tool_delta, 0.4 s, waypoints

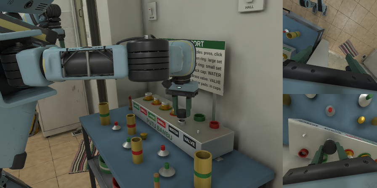R 133 333 784, 0 100 0, -84 0 54, 39. L -450 117 1199, 0 100 1, -66 -1 75, 110. Base. Camera 463, -2 30 95, 100 7 0

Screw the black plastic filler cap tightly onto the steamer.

R500500514500500501461 L500500500501500500500 B500500500
